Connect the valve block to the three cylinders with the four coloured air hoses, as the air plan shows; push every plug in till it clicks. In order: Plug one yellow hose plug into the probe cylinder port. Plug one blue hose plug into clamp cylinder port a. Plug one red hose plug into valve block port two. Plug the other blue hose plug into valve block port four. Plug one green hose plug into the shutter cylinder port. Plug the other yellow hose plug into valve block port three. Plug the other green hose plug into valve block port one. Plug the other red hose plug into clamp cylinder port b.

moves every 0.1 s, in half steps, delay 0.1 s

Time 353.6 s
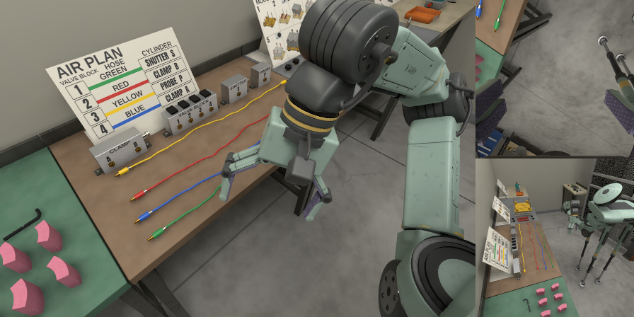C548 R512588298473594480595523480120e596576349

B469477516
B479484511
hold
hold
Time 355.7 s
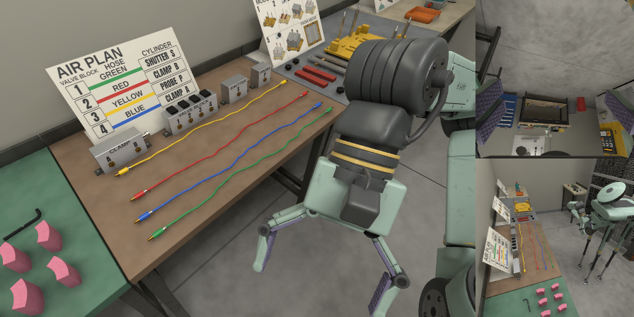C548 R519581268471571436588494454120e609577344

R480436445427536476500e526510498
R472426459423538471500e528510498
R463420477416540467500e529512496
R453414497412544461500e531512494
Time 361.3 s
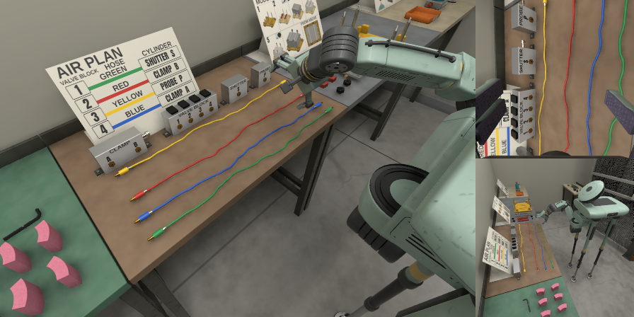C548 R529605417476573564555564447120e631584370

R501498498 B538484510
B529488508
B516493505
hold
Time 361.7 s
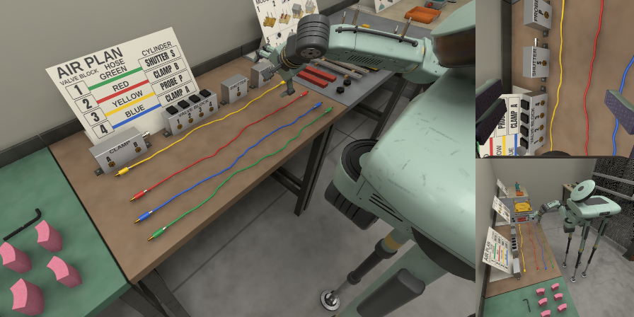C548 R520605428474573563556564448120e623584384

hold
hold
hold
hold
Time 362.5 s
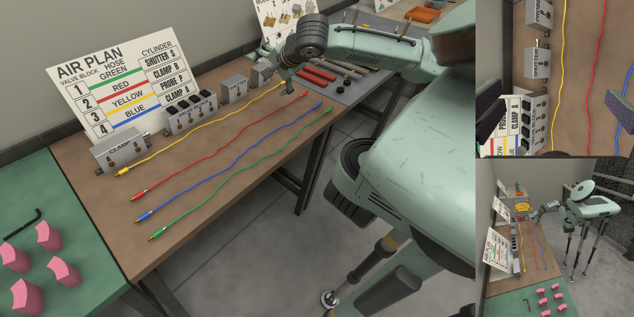C548 R522606431474574563556564448117e624586384

R521520569507502495460e506516502
R528526586510504495460e507518501
R532530594512506492460e503518505
R533532601508506491460e498518511
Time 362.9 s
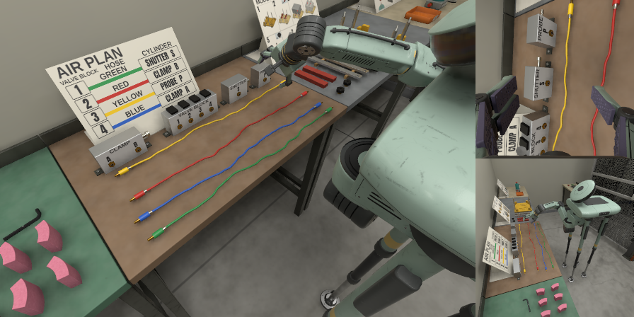C548 R527612448480571568558564450084e625589385

R530530599499504492460e488516519
R529528592485504490460e475506529
R527528582474502488464e463502536
R521522567467500489500e456496538
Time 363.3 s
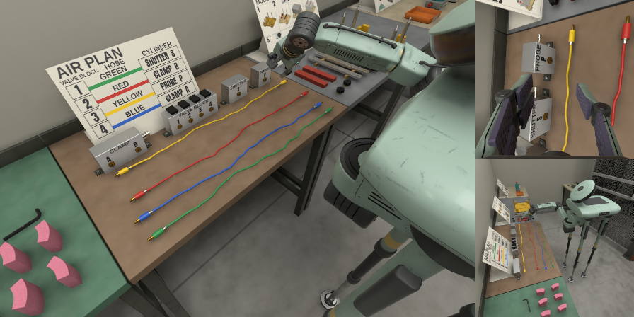C548 R533618468487579560562554443048e620591391

R519520557465500491500
R517516550464502492500
R516516546464502492500
R516516546464500492500
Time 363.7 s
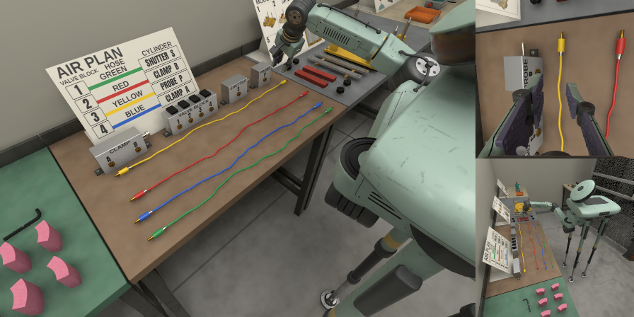C548 R537622479492593537564533430030e608591400

R514520547464500492500
R515522550464500492500
R518528553467500492500
R514542547473500492500
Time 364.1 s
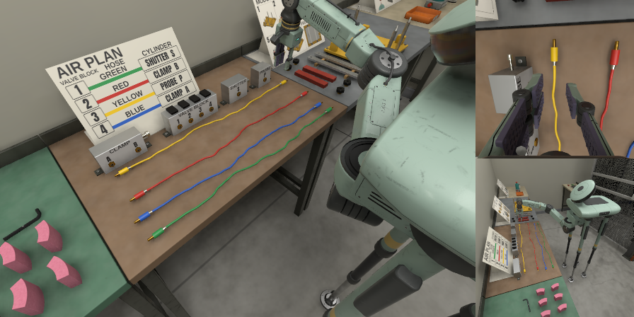C548 R541627490497599510565510425030e588593410

R512554537480502493500
R507550522490502496500
R505538510
R503518503
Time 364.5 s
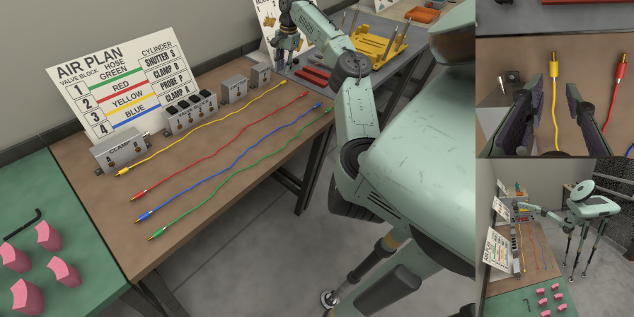C548 R543637495499600499565500424030e576597414

hold
hold
hold
hold
hold
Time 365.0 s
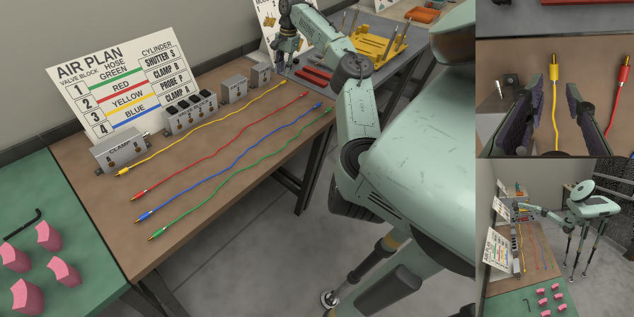C548 R543637495500600500565500424030e577598414

hold
R503500500
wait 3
R498508499
R497516500
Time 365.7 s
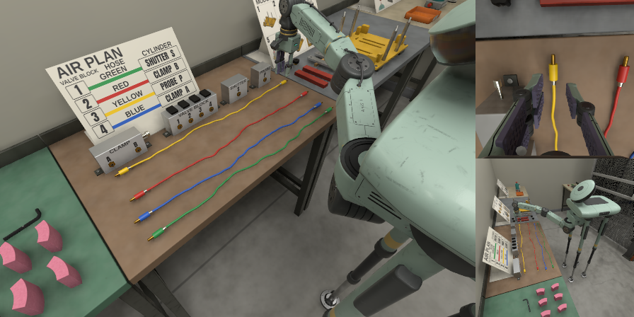C548 R543638495500600500565500424030e578598414

R496528502498498499500e501508498
R496536502e503510500
R497540500501498498500
R500540500
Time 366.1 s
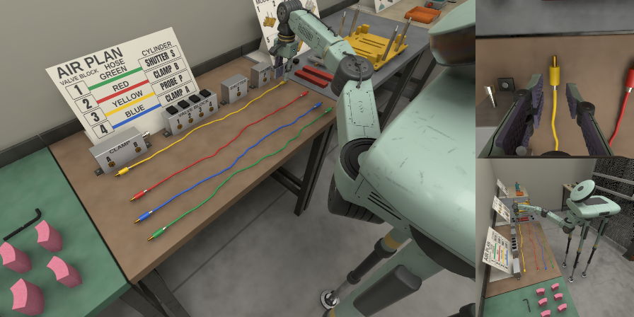C548 R542645495501600500566500425030e579601414

R500532500
R500520500
hold
R500502500
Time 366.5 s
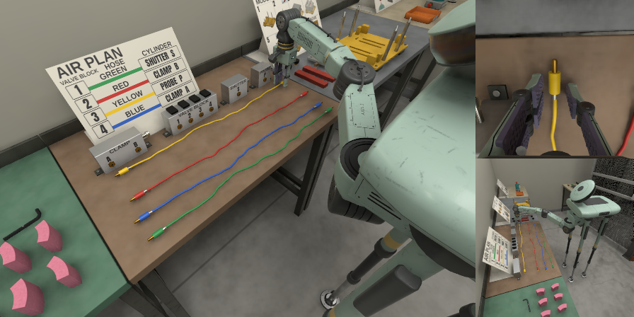C548 R542650495501600500566500425030e581603414

R500500500500500500470
hold
hold
hold
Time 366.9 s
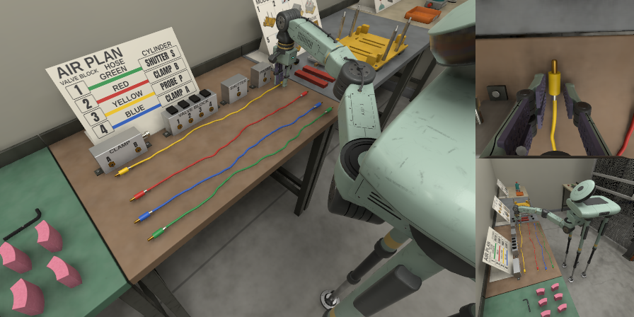C548 R542650495501600500566500425016e581603414

hold
hold
hold
hold
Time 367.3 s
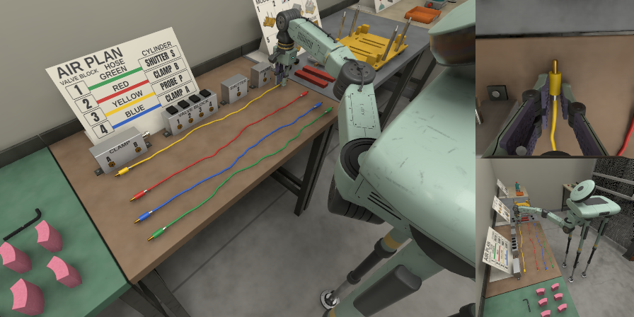C548 R542650495501600500566500425013e581603414

hold
hold
R500486500
R500472500
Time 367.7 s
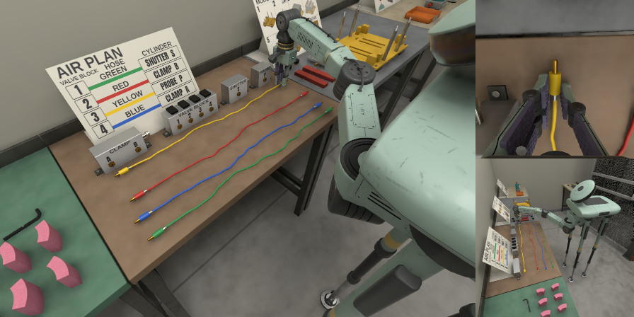C548 R542649495501600500566500425013e580603414

R498452499501496498500
R497444497504492498500
R497458497512486495500
R498476499521478492500e543478484
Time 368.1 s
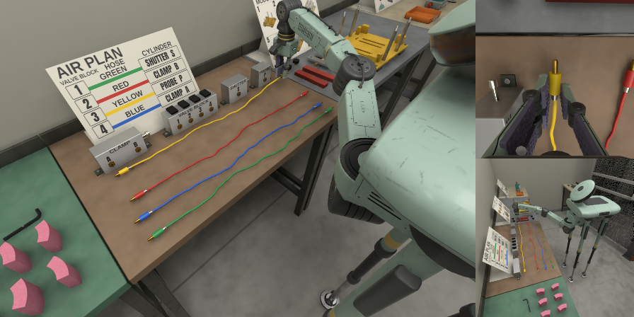C548 R542639495502600505570502429013e581598413

R500488500525474490500e553482482
R498490499526474488500e550486483
R498492499525476487500e543486482
R498492499525476487500
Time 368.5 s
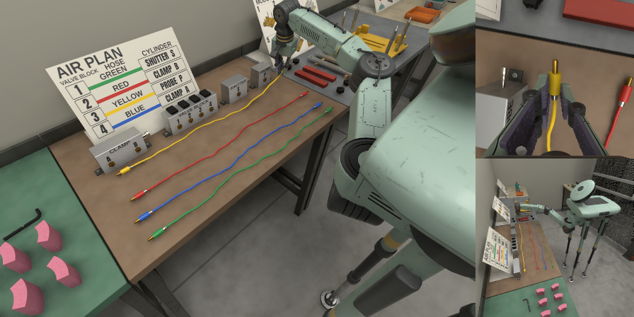C548 R542637494509597525583507445013e591595409

R500492497524476484500
R498492496523476483500
R497494497521476482500
R497494497521476482500
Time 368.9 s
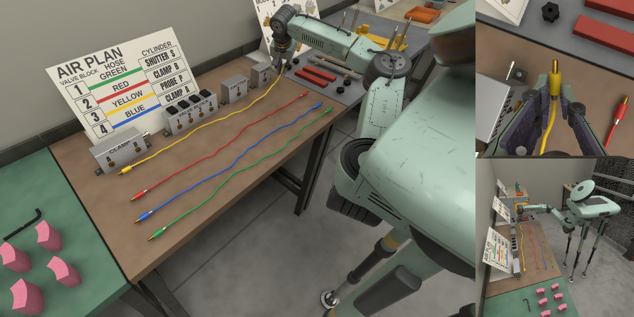C548 R541635494514589543592504462013e598592406

R497494497521476479500
R497494495518476476500e512478486
R497496495514476475500e508486491
R497496495510476474500e506506500
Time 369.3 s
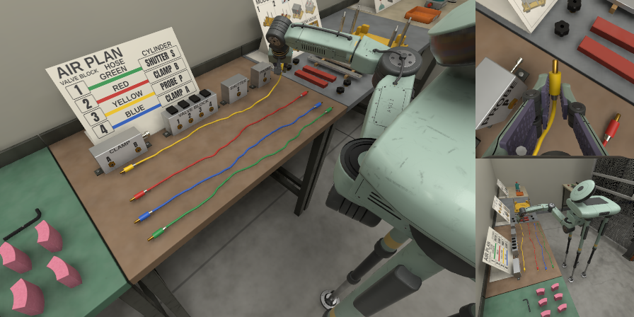C548 R540634493519579558597492479013e601589403

R495498493504476471500
R495498493498476472500
R494496492493476472500e492498503
R495498490488476474500e491516511
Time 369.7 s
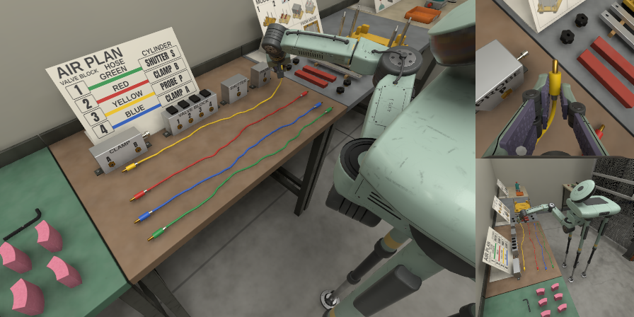C548 R539633491524575562596471497013e600589404

R497500492484478476500e489512509
R497500492480480477500
R494500492477480477500
R494502492474480478500
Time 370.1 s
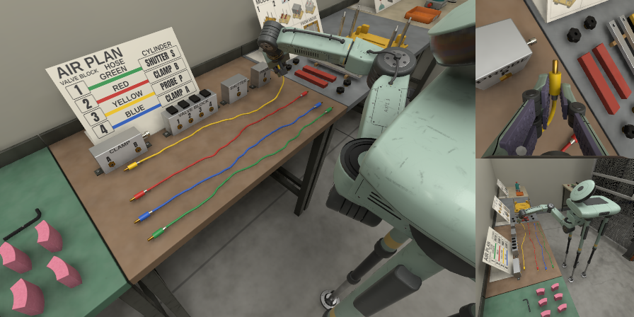C548 R538634489528579555588456517013e596590406

R495502490472480481500
R496500489472480483500
R495502490474480485500
R495502490474480485500e469490508
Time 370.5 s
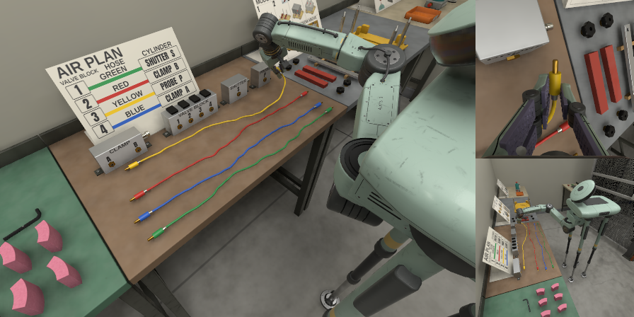C548 R538634487531585543578451540013e591589408

R492504488472478483500
R493508486476480485500
R490532484485486490500
R487552481493492496500
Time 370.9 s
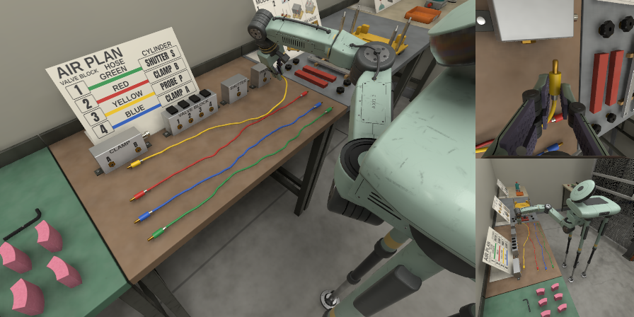C548 R536637484535588533566452558013e586589409

R491552486
R497536495
R500518500
R500506500
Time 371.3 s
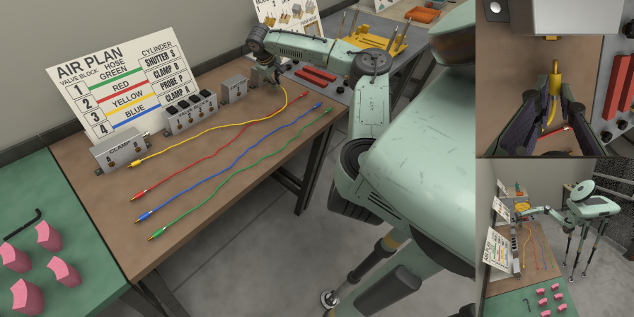C548 R535645483535588532565452560013e587593410

hold
hold
R492498506498498499500e487494502
R482498511498496499500e476494506
R480498514
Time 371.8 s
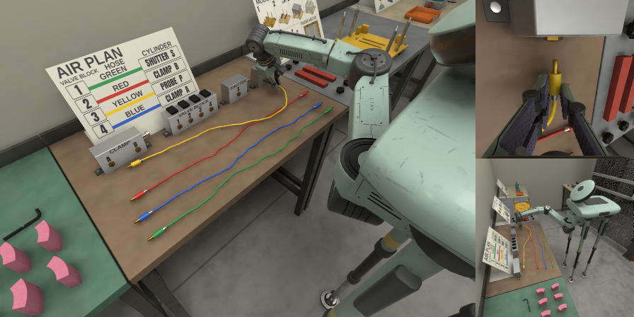C548 R534645484535588532564453560013e584593411

R485500514
R488500514
R488500514
R485498514502498501500
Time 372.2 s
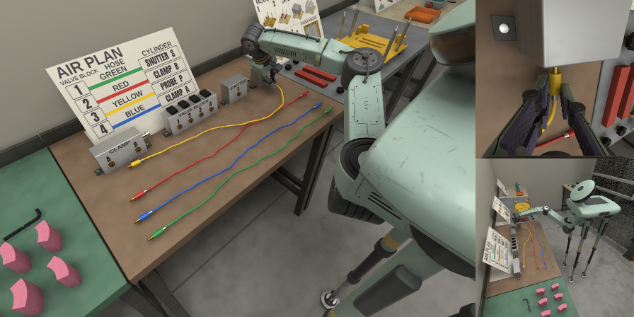C548 R530645486535588532564453561013e580594412

R482498514
R481498515505498504500
R480498514
R480498514505496504500
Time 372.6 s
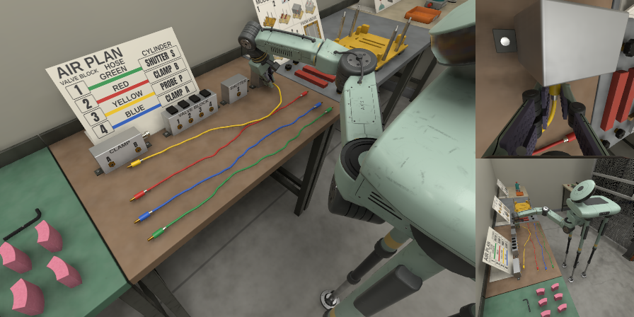C548 R529645488535588532564453561013e578595413

R480498514506494505500
R484496510
hold
hold
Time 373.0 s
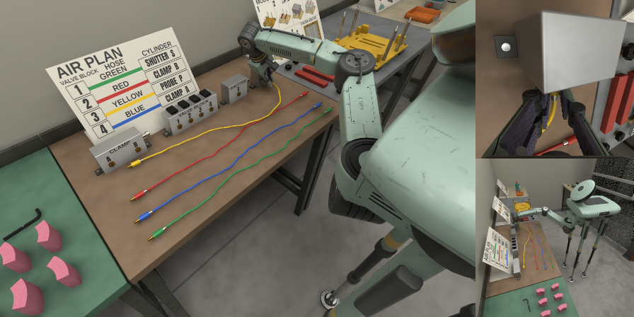C548 R528645489534588532563453561013e577595413

R490498505503498503500
R496498502500500500500
R500500500
R503500497498500499500
R503500497
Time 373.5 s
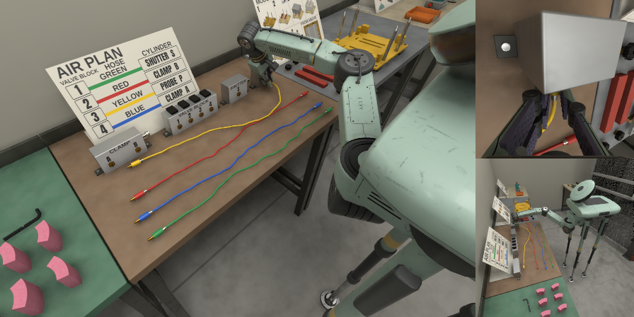C548 R528645489535588532563452561013e577595413

R503500497
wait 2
R503500497498502499511
hold
R504500498500500500500
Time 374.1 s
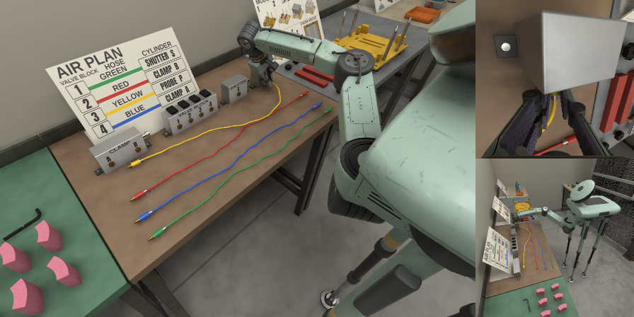C548 R528645489536588532563452561017e577595413

hold
R497492497
R488480495
R481462488500498500500e487474494
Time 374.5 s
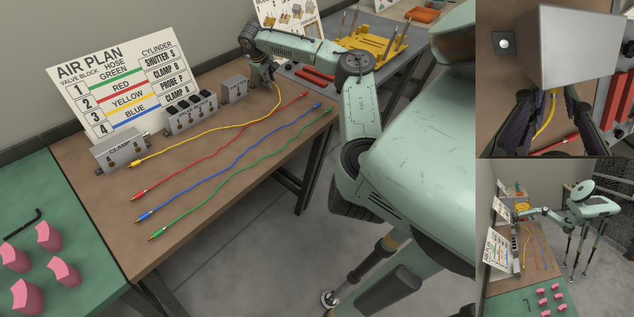C548 R528644488535588532563452561024e577594413

R473442479500496500500
R464430463499492504500
R453434445498488509500
R447450427499482513506e524470484
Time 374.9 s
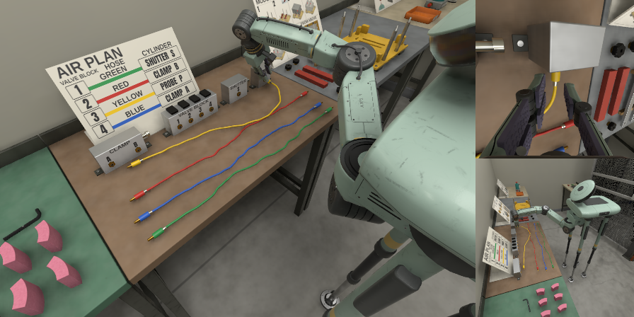C548 R521632482532589533561454564024e576587411

R444470416503478518500e540480485
R443486410503474524500e552496487
R448498414503474524500e552508490
R451502420506474524500e548512491
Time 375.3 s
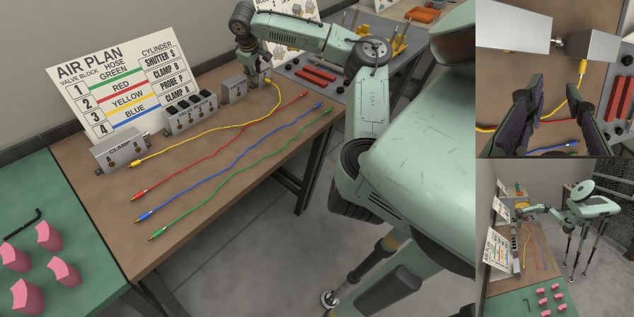C548 R509626464513591539555460573030e586585408

R453502424507474525500e548516491
R453500427509474524500e541520493
R453500427511472523500e537524495
R453502427513472522500e532526496
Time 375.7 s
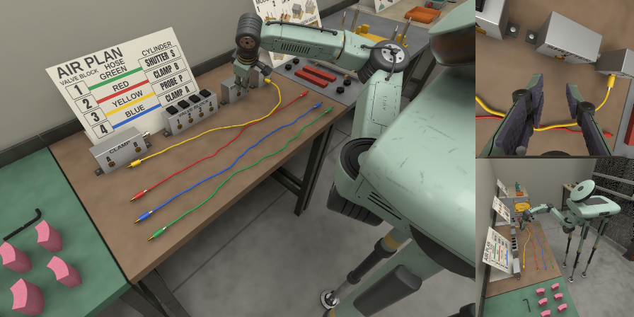C548 R499626448489588546547464581030e594588406

R453500424513472522500e525524498
R452500421513472519500e518522500
R449500415514470518500e509518502
R446500413514470512500e493510508
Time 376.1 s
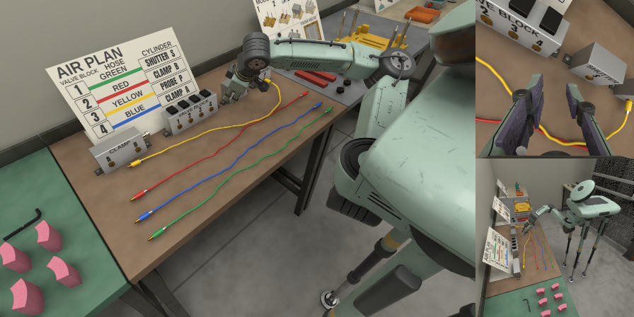C548 R488625431467580551535461585030e598592406

R443500407513470506500e474498512
R444502406511470499500e457486513
R444502406508472494500e440476514
R444500406503472487500e422472514
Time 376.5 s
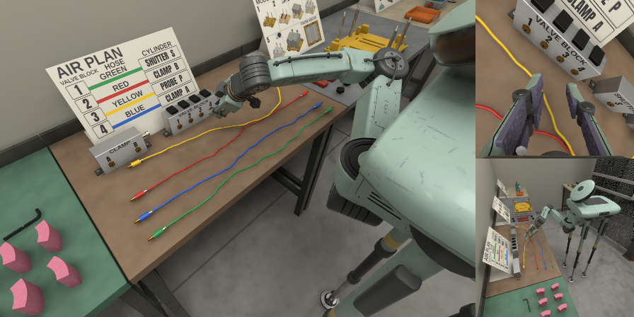C548 R476626411453574549517453587030e589589408

R444500406500474479500e399492523
R450500411496476475500e390492516
R451502414493476472500e386500512
R455502421491478471500e386506506
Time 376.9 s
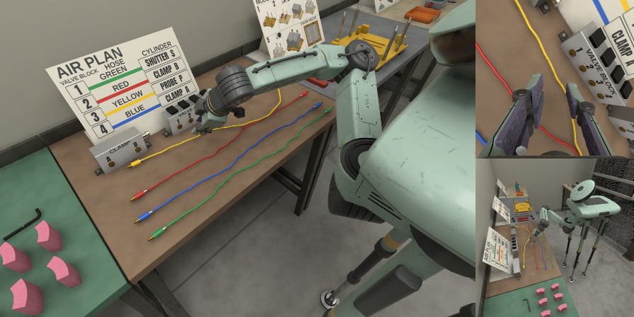C548 R465626391457581539492453588030e566587412

R458502423488480471500
R458502423488480471500
R460502425487480472500
R457500422487480473500
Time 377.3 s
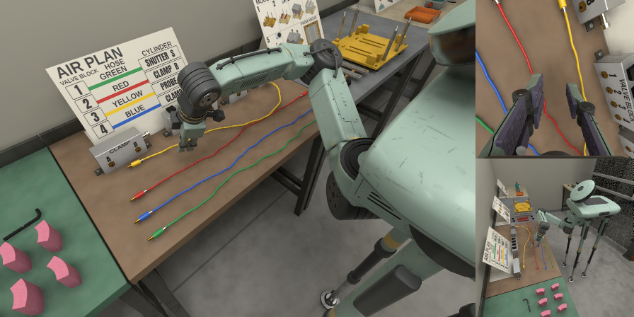C548 R456626374471592527469465588030e543586409

R458502423486480474500
R457500419484480476500e408496462
R453502414484480476500e405498454
R450502408484480478500e405506448
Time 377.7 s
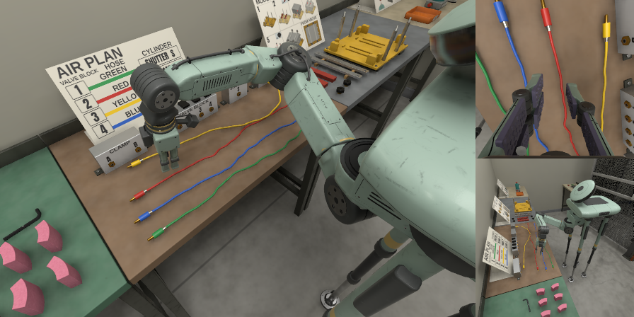C548 R446626357487598513451483585030e522585401

R447508406485480481500e408508444
R454522417488484487500e427506449
R463542436491488492500e448516465
R478550462494492498500e471526485
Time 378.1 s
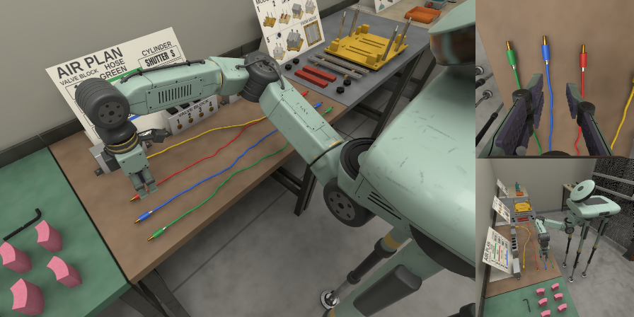C548 R436629338500600502439498579030e505587390

R491544486e490524502
R498528499499498502500e499516507
R502512501e503506505
hold
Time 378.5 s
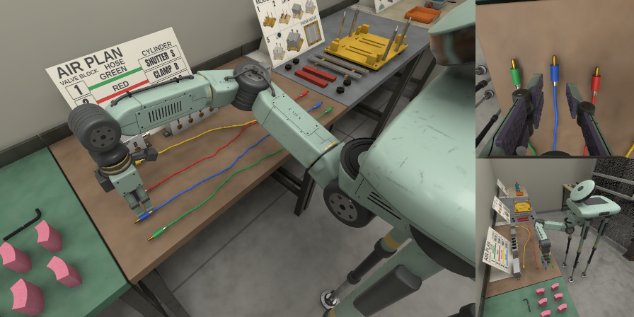C548 R434638335501600500436500577030e503591390

R500500500
R500500500
R500504500
R502510501
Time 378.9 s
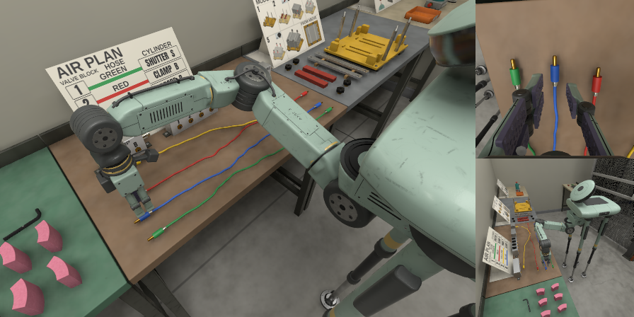C548 R434638335500600500436500577030e504591390

R503520503
R503532503499498502500
R502538504
R502542504
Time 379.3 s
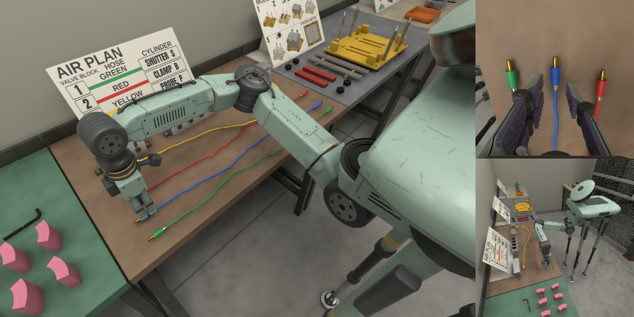C548 R434644336500600500436500576030e504594392

R500536500e499512504
R501526498
R500512500
R500504500
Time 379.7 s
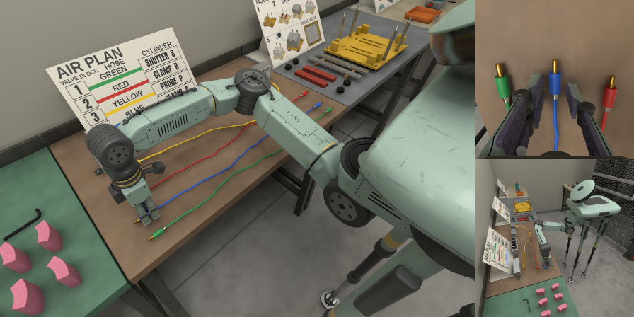C548 R434650336500600500436500576030e504597393

hold
R500500500500500500470
hold
hold
hold
